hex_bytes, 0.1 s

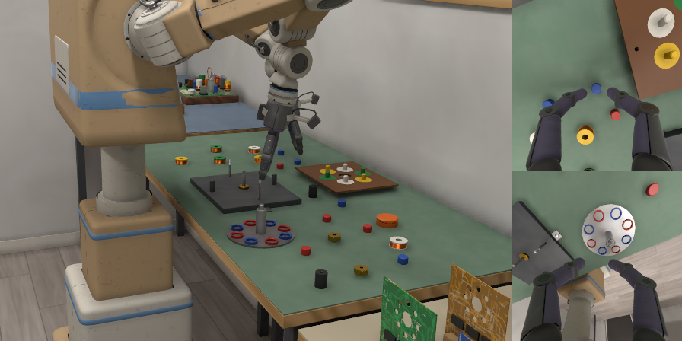R 31 409 1333, -19 98 3, -15 0 -99, 35, tips 0 -26 146, 0 26 147. L 134 492 1829, 25 97 4, 14 0 -99, 30, tips 0 24 146, 0 -23 147. Base. Camera 543, 1 30 96, 100 -3 0

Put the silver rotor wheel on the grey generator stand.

8308838BE7E87EA7D3B79800800800800800800800800800800800800C27800800800800800800800800800
